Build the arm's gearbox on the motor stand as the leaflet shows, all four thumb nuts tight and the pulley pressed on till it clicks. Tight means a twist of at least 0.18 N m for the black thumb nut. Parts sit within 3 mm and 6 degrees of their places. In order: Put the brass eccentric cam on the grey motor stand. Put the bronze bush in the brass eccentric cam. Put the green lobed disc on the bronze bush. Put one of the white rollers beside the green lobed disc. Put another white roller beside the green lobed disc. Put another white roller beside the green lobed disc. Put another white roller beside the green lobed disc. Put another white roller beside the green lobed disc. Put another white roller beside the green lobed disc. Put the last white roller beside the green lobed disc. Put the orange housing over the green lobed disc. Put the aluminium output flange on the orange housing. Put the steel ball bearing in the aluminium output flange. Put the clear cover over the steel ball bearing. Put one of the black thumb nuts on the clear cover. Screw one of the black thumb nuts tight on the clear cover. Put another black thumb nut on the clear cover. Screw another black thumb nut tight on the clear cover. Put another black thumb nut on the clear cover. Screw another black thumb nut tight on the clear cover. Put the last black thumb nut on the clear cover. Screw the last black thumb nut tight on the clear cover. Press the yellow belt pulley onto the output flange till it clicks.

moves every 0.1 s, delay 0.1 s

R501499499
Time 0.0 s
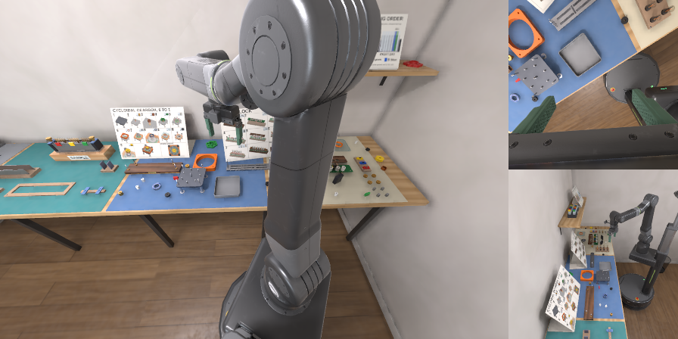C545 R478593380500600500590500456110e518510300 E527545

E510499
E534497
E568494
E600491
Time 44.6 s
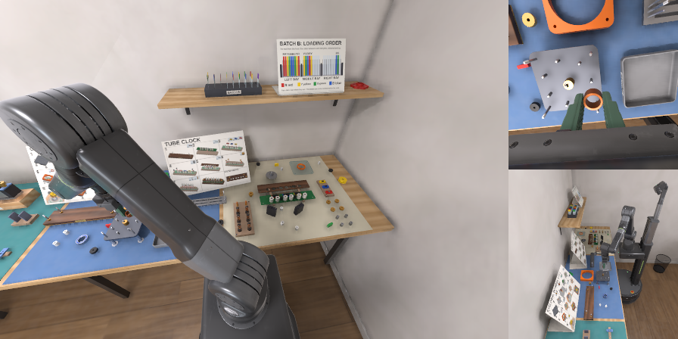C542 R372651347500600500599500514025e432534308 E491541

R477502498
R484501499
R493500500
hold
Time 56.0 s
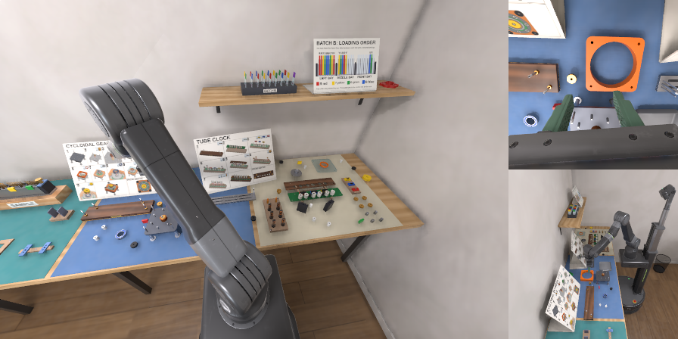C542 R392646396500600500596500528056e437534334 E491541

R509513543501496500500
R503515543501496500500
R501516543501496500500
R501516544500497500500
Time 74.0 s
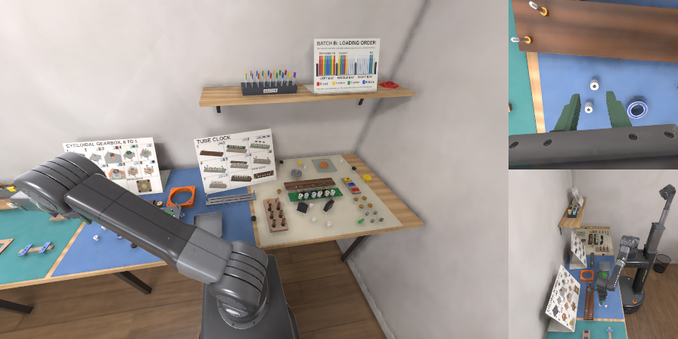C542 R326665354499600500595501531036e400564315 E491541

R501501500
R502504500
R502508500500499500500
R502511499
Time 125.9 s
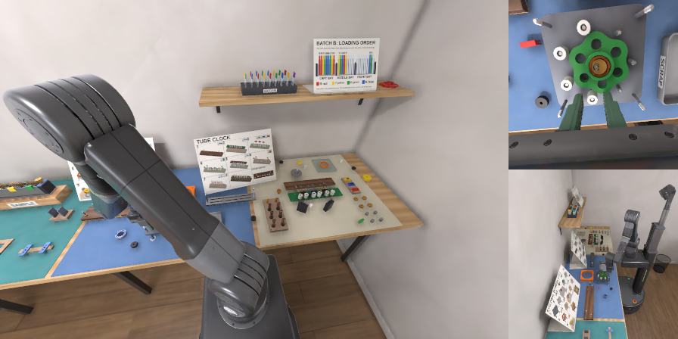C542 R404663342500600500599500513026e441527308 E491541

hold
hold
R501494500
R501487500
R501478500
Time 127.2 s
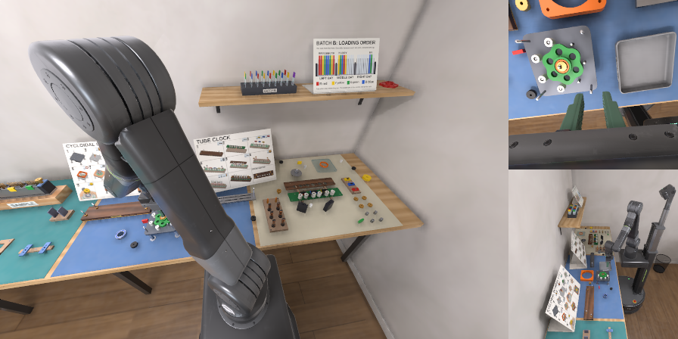C542 R422645346499600500600501509026e464515303 E491541

R545500509500503499500
R545499510500503499500
R544499510
R544499510501502500500
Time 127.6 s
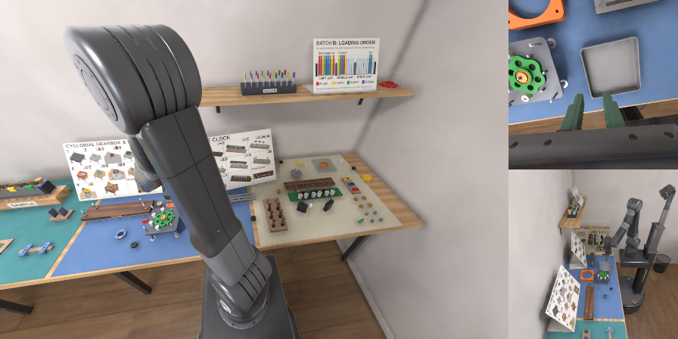C542 R444645351499600499600501504026e475513304 E491541

R544499510501503500500
R545499510500503499500
R544499510500503499500
R545500510500503499500
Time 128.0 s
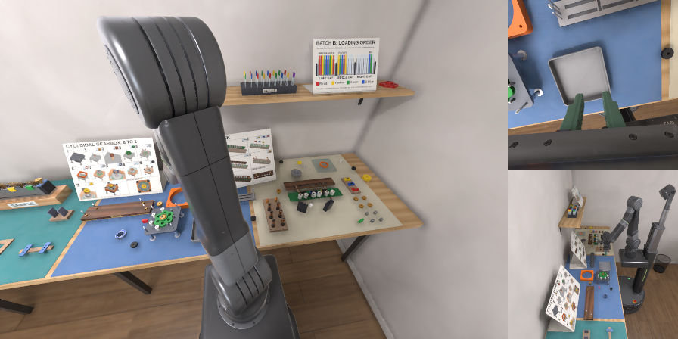C542 R463645355499600499600501500026e483511304 E491541

R545500510501503499500
R546500511501503499500
R546500511500503499500
R545500511500503499500
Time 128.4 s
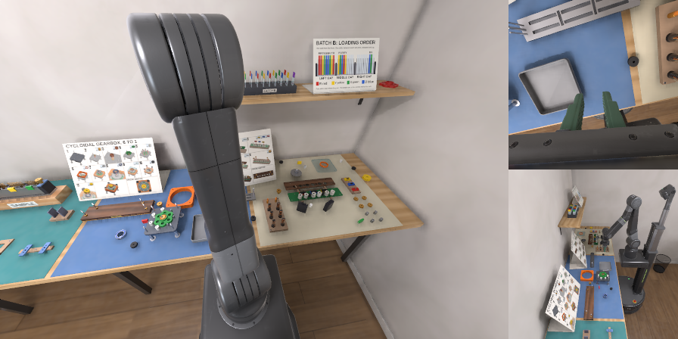C542 R483645360499600500600501496026e488511306 E491541

R545500511500502499500
R545501510500502499500
R545501510500503499500
R545499510500503499500
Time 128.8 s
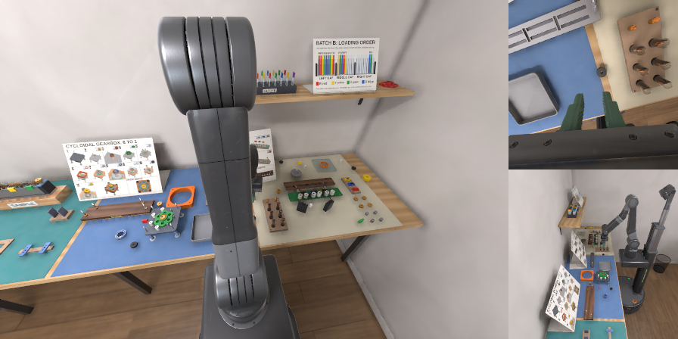C542 R503645364499600500600501492026e494512311 E491541

R545499510501503499500
R545500510501503499500
R544500510500503499500
R545500511500503499500
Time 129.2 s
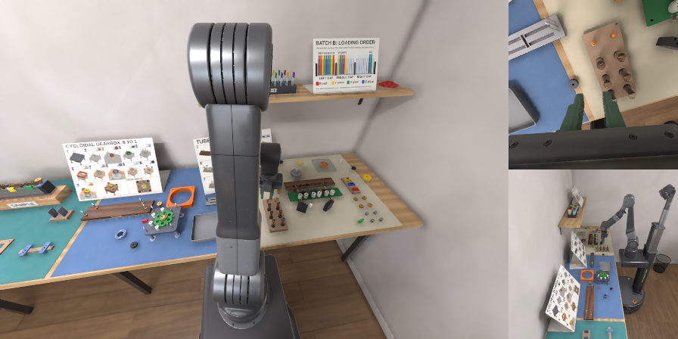C542 R522645368499600500599501487026e500514316 E491541

R545500511500502499500
R545500510500502499500
R544500509500503499500
R545500510500503499500
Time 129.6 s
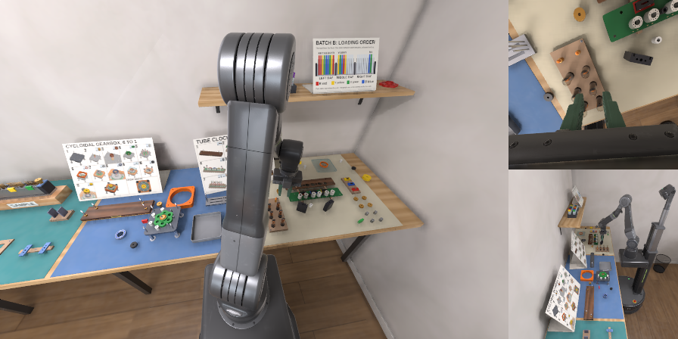C542 R542645373499600500599501483026e509517323 E491541

R545502510500503499500
R543509509
R538517508500502499500
R533525509
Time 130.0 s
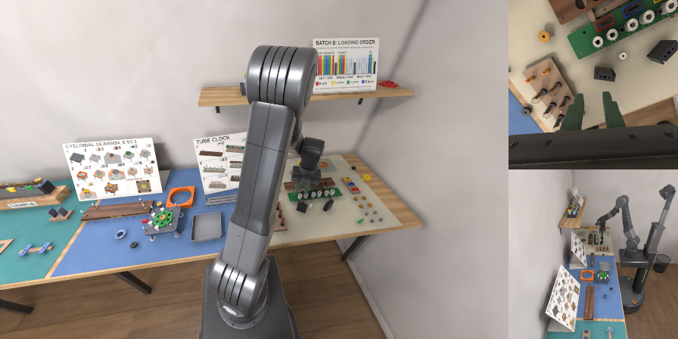C542 R561648377499600500598501480026e520523331 E491541

R529529509
R524528508
R519524506
R513518504
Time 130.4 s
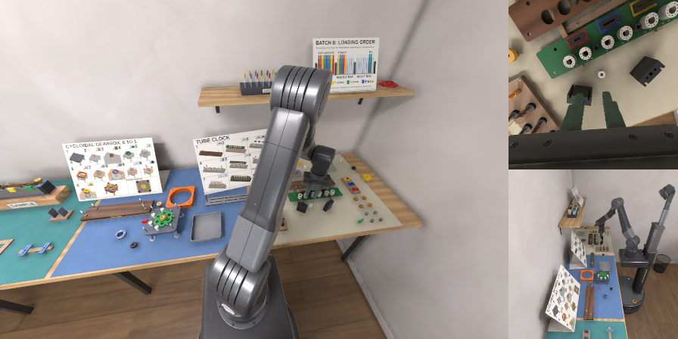C542 R567661385499600500598501479026e523532345 E491541

R509512502
R504506500
hold
hold
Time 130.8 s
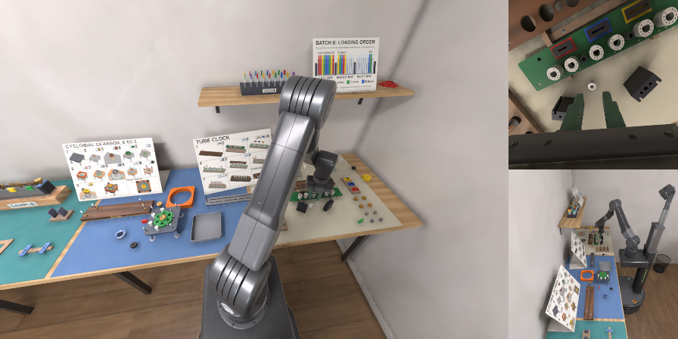C542 R570666386500600500598500479026e526534348 E491541

hold
hold
hold
R498499499
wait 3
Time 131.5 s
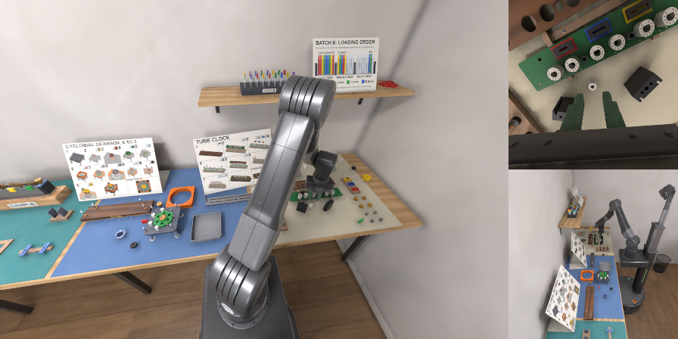C542 R570665386500600500598500479026e526534348 E491541

R499501499
R499505500
R498509500
R498512500
R498515500
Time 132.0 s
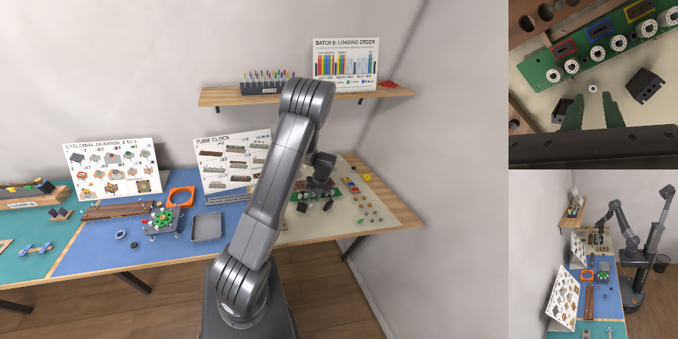C542 R569668387500600500598500479026e527536350 E491541

R499516500
R499515500
R499513499
R499510499
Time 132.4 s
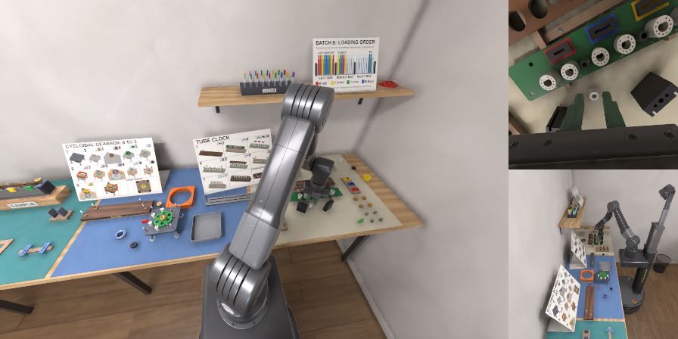C542 R569676387500600500598500479026e529540354 E491541

R499507499
hold
hold
R499499499
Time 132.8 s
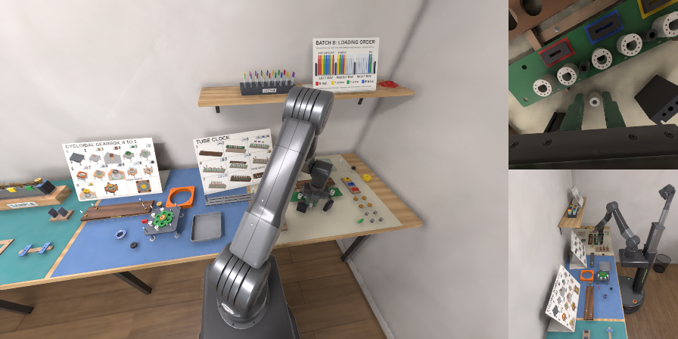C542 R569678387500600500598500479026e530542355 E491541

hold
R499499499500500500474
hold
hold
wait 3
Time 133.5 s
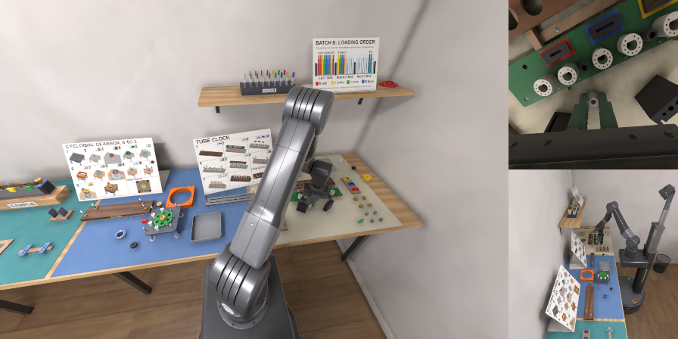C542 R569678387500600500598500479014e529542355 E491541

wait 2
R499492499
R499485499
R499477499
R499471499
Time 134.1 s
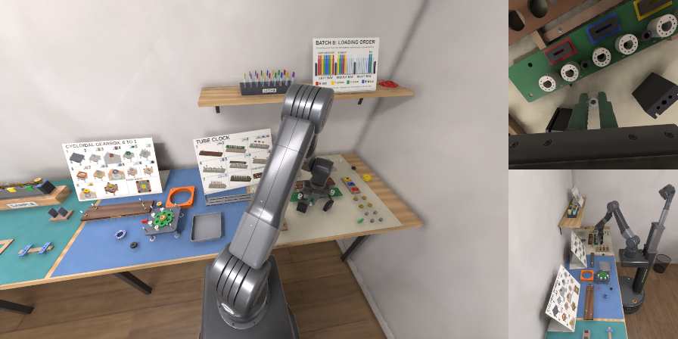C542 R569672387500600500598500479014e528538352 E491541

R499461499
R499455499
R495454499
R488457499
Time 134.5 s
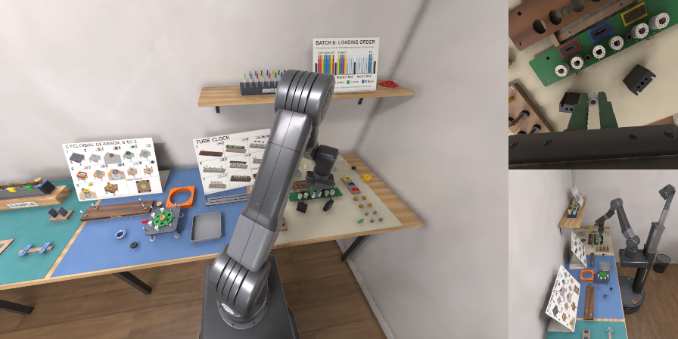C542 R568654387500600500598500479014e521529342 E491541

R475469497
R463482494
R456492493
R454497494
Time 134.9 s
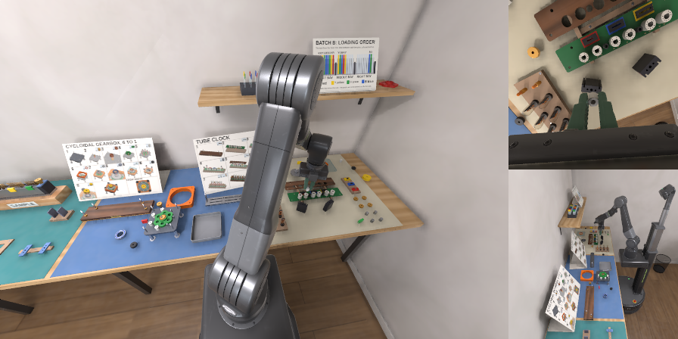C542 R561645381500600500598500479014e517521330 E491541

R453500494500500501500
R453500493
R453500494
R453500494
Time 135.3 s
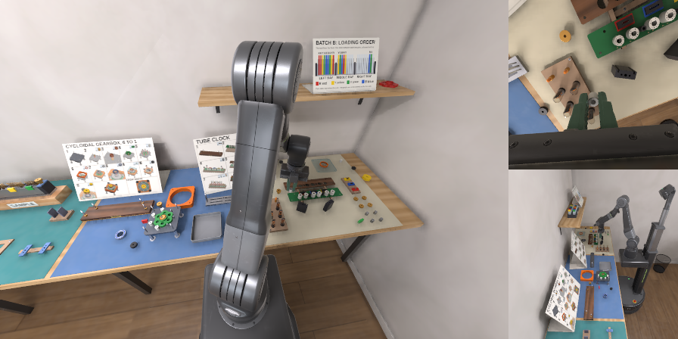C542 R534645383500600500598500479014e501518329 E491541

R454500494
R454499493
R454500494
R454500495
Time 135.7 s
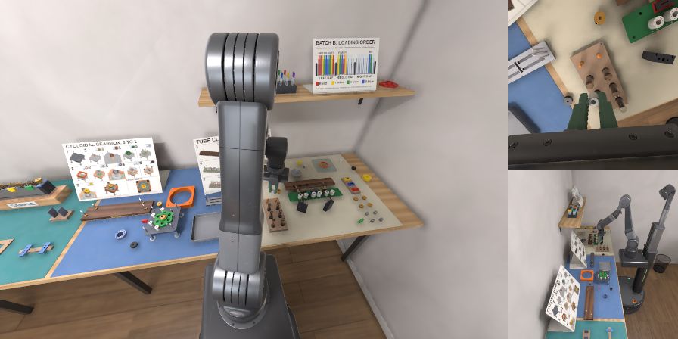C542 R513645380500600500598500479014e492515325 E491541

R454501495
R454502494
R455501494
R455501494
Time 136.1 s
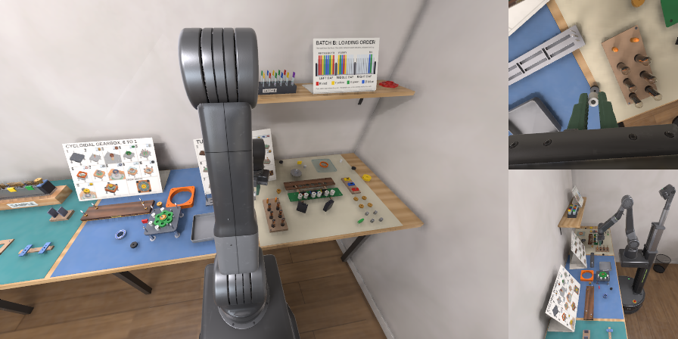C542 R503646374500600500598500479014e493514318 E491541

R454501496
R454502496
R454501496
R454500496
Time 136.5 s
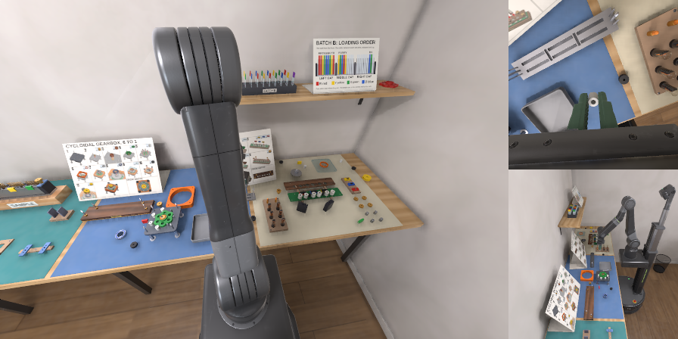C542 R480646372500600500598500479014e484514315 E491541

R454500496
R454501495
R453501495
R453500495
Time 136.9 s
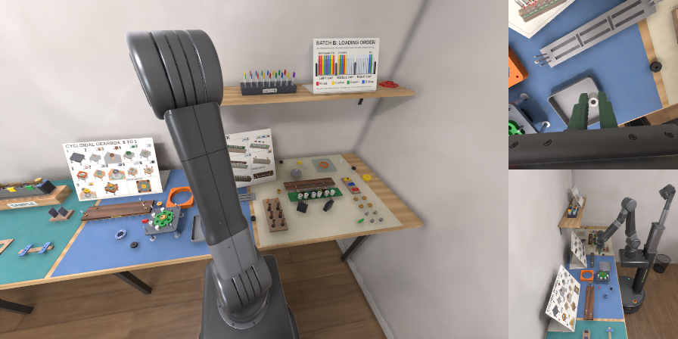C542 R460647370500600500598500479014e476515315 E491541

R454500496
R455500496
R455500496
R455500494
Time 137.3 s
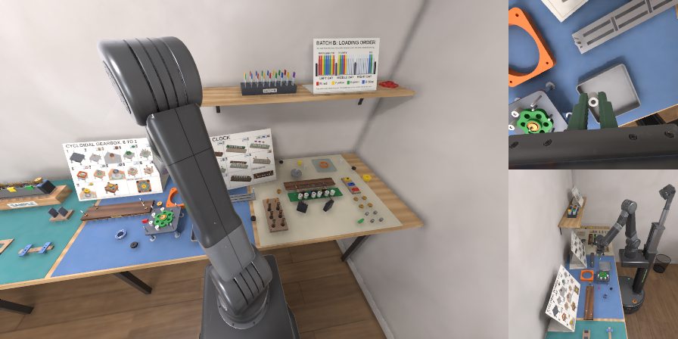C542 R440647368500600500598500479014e467517315 E491541

R454500494
R454500494
R455502495
R458505495
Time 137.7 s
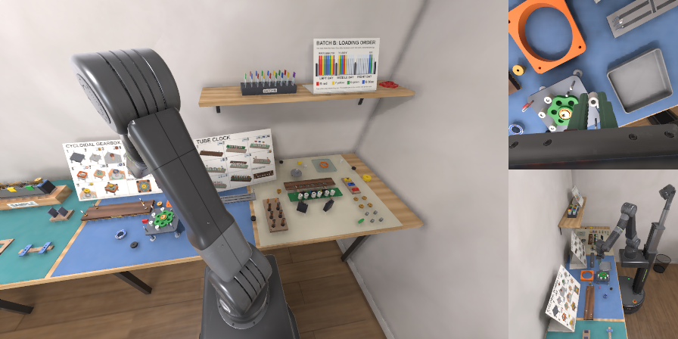C542 R419647365500600500598500479014e457521315 E491541

R470513496
R484520497
R495521498
R500516498
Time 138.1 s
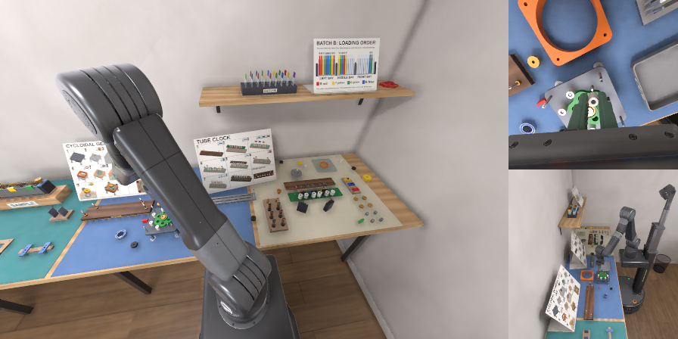C542 R410655364500600500598500479014e449526318 E491541

R502509499
hold
hold
hold
hold
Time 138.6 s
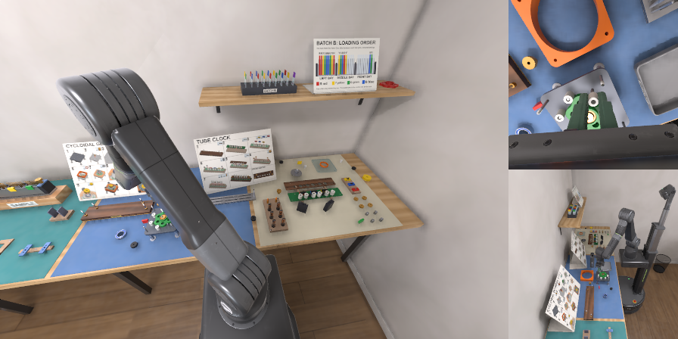C542 R404658367500600500598500479014e441527322 E491541

hold
R502499500
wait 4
R500500499
R499500499
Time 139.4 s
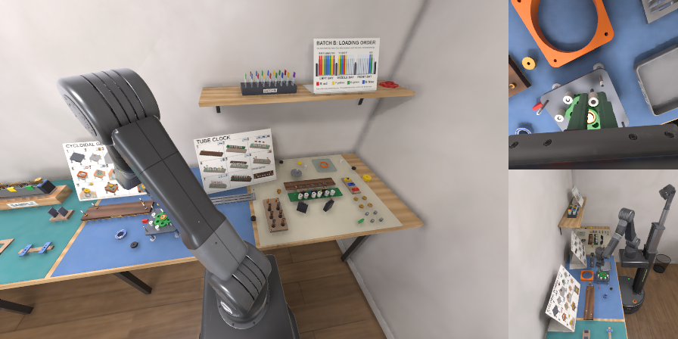C542 R410658364500600500598500479014e447527319 E491541

hold
R501499500
R501500500
R501502500
R501503499
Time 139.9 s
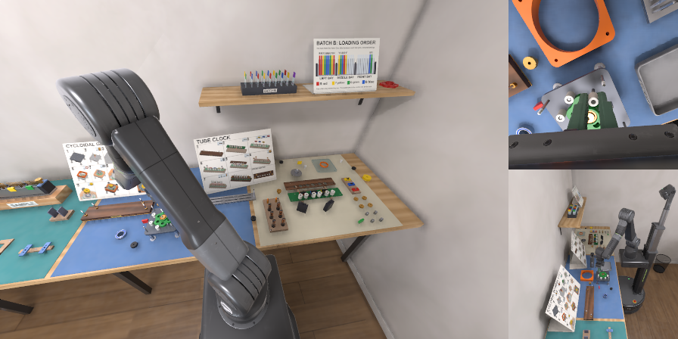C542 R410658364499600500598500479014e447527319 E491541

R501503499
R501503499
R502503500
R502502499
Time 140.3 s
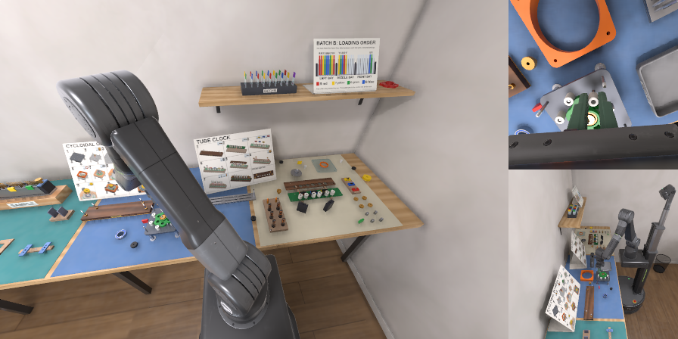C542 R410659364500600500598500479014e446528319 E491541

R501502499
R501502499
R501503499
R501503499
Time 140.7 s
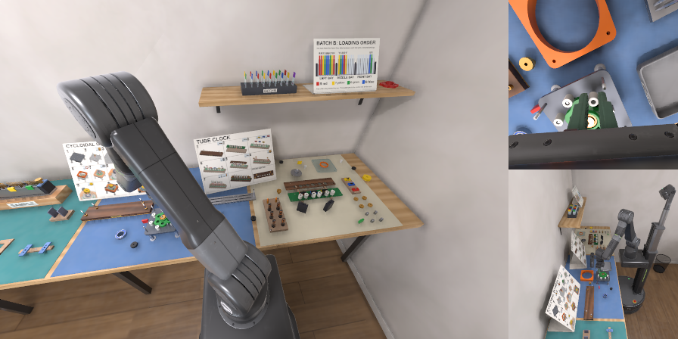C542 R403661368500600500598500479013e439528324 E491541

R501502499
R500502499
R500503499
R500503499
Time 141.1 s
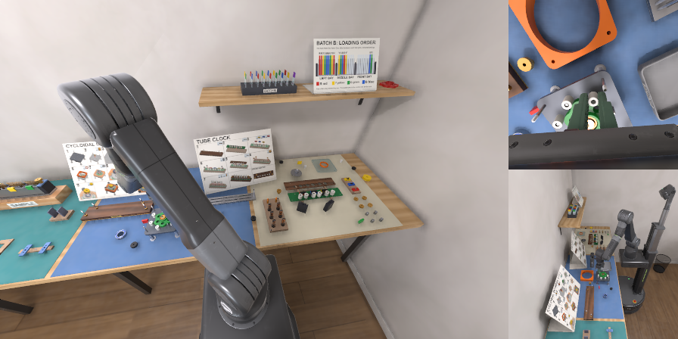C542 R403662368500600500598500479013e438529324 E491541

R501503499
hold
R501499499
hold
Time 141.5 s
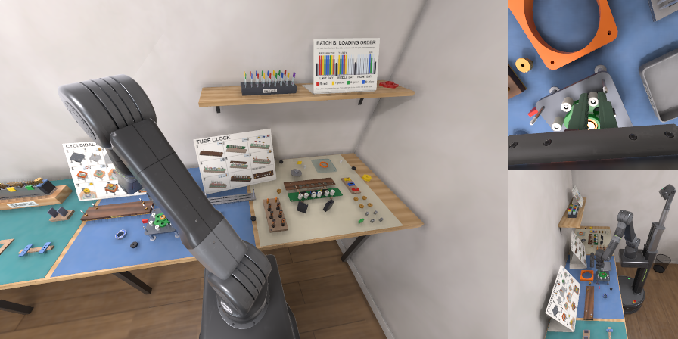C542 R403663368500600500598500479013e437530325 E491541

hold
hold
hold
hold
R501499499500500500515
R500499499500500500513
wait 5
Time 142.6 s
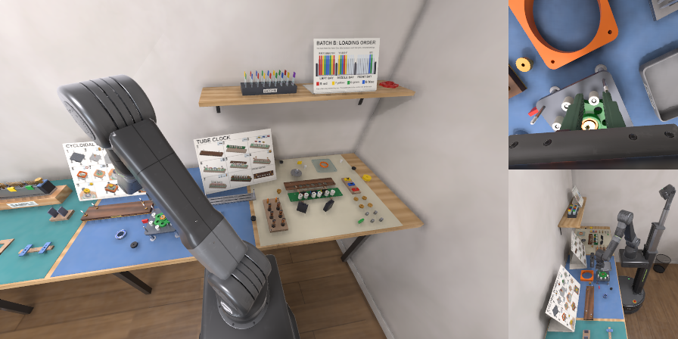C542 R403663367500600500598500479026e437530324 E491541

hold
R502493499
R502486499
R503478500
R502473501
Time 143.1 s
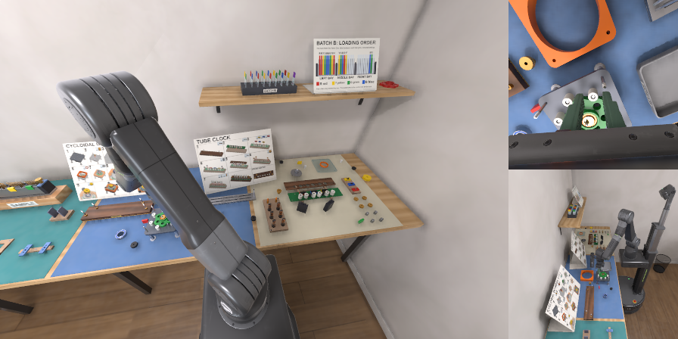C542 R404658367500600500598500479026e441527322 E491541

R502471500
R502473499
R501478500
R500483500
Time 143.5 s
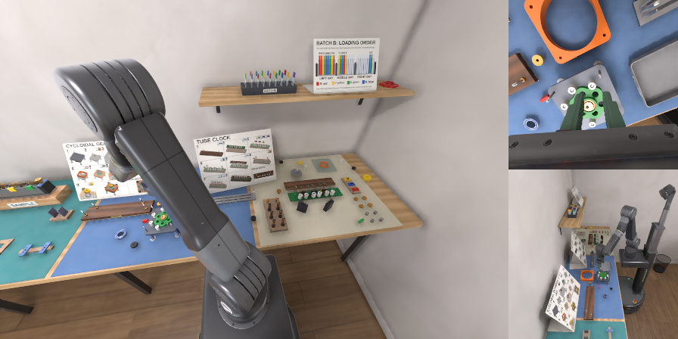C542 R410646364500600500598501479026e454522314 E491541

R500491499
R501497499
hold
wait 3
B500494500
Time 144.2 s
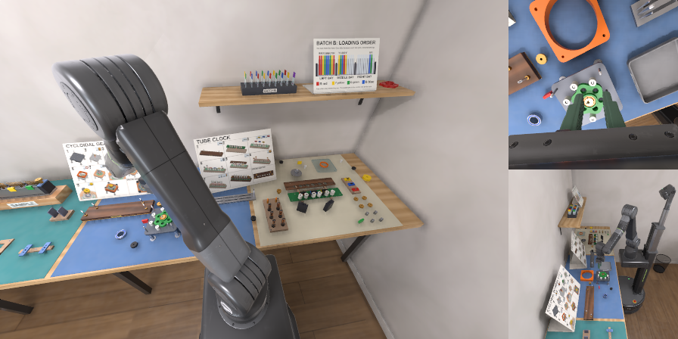C542 R410644364500600500598500479026e455521313 E491541

B500485500
B500474500
B500464500
B501455500
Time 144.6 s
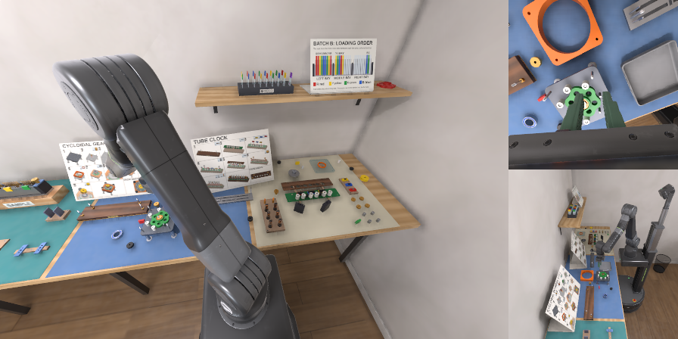C541 R413644363500600500598500479026e460522314 E491541

B501448500
B501442500
B500438500
B500435500
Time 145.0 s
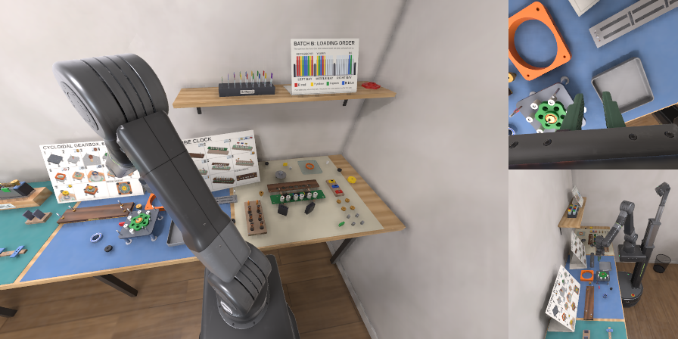C541 R418647368500600500598500479026e466524319 E491541

B501433500
B501434501
B500437501
B500442500
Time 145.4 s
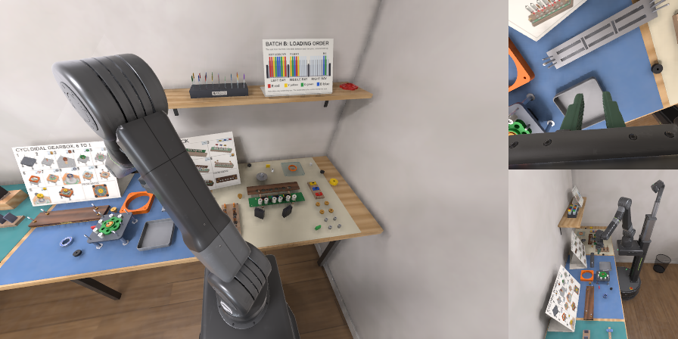C541 R412643367500600500598500479026e460520317 E491541

B501448500
B501455500
B500464500
B500473500
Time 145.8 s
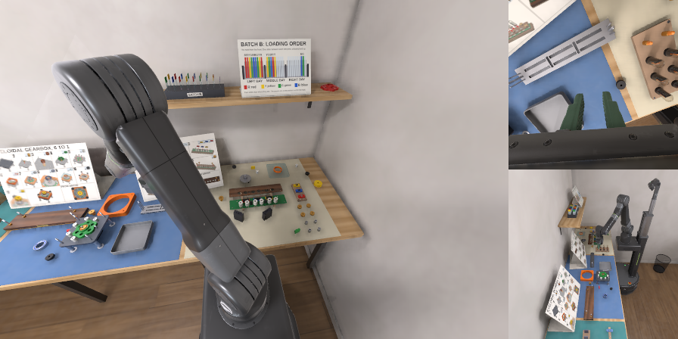C541 R411645365500600500598500480026e457522315 E491541

B500484500
hold
hold
hold
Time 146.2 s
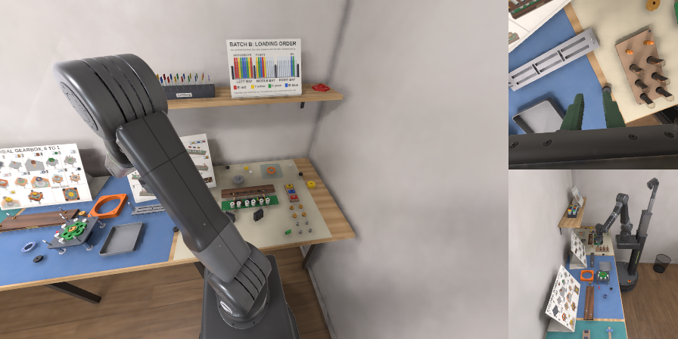C541 R400641364500600500597501478026e443519313 E491541

hold
hold
R507499501
R514500504
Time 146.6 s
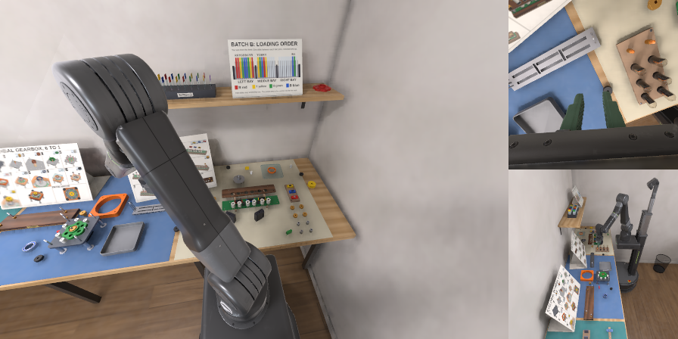C542 R409649369500600500598500478026e453526318 E491541

R521500506
R527500508
R535500511
R542500513
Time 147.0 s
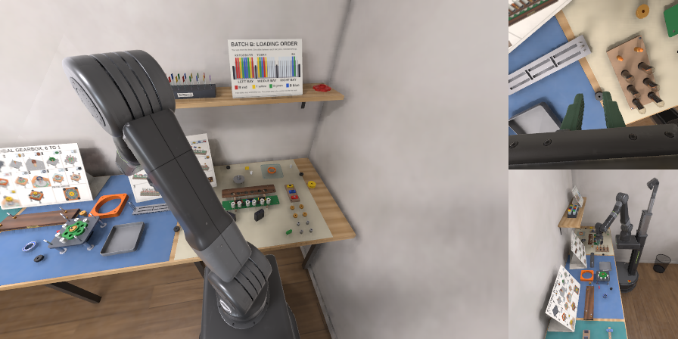C542 R419649372500600500598500478026e458525319 E491541

R544501513
R544502512
R544501513
R544499513
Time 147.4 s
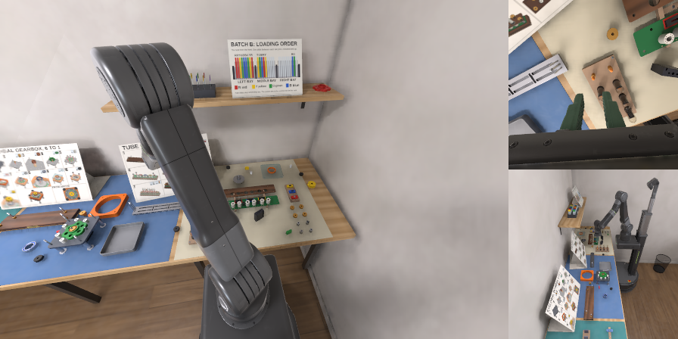C541 R430643373499600500597501478026e458515317 E491541

R543499513
R543500513
R542501513
R542501512
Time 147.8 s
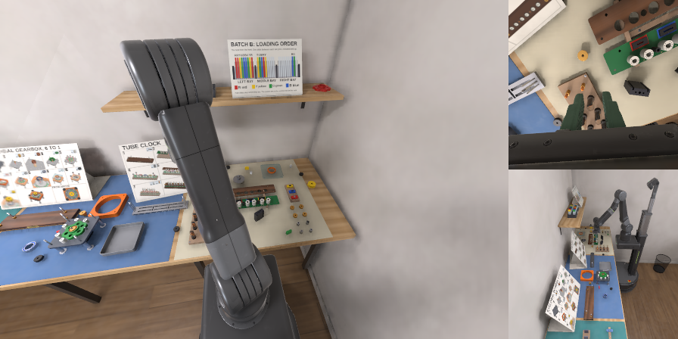C541 R449643379499600500597501478026e466514320 E491541

R542502512
R542502514
R540503518
R538505523
